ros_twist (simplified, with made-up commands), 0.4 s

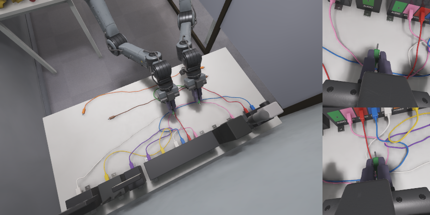R 702 -100 99, 64 -1 -77, 0 -100 0, 11. L 702 47 101, 66 1 -75, 1 -100 0, 11. Base. Camera 892 -260 794, -30 16 -94, 42 91 2

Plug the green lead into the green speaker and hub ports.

right_twist: {linear: {x: 0.000, y: 0.001, z: -0.001}, angular: {x: 0.00, y: 0.00, z: 0.00}}
right_gripper: {position: 0.000}
left_twist: {linear: {x: 0.002, y: 0.001, z: -0.001}, angular: {x: 0.00, y: 0.00, z: 0.00}}
left_gripper: {position: 0.000}
cmd_vel: {linear: {x: 0.161, y: 0.109}, angular: {z: -0.004}}
